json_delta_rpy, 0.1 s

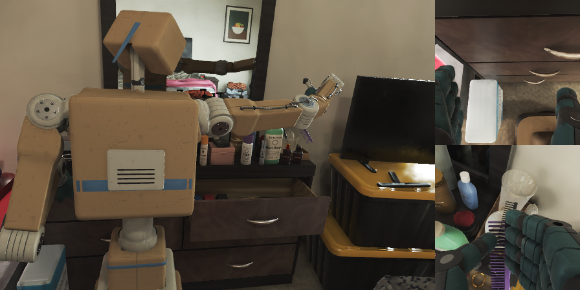R 543 -793 519, 72 12 -68, 34 -92 20, 12, tips 0 -31 180, 43 7 183, 14 7 183, -14 7 183, -43 7 183. L 349 297 160, 57 1 -82, 0 -100 -1, 156, tips 0 97 180, 43 -93 183, 14 -93 183, -14 -93 183, -43 -93 183. Camera -917 -37 868, 92 -21 -33, -20 -98 8

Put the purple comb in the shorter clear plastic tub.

{"right": {"position": {"x": 12.5, "y": -0.8, "z": 6.5}, "rotation": {"roll": 2.4, "pitch": -2.8, "yaw": -2.0}, "grip": 0.00}}
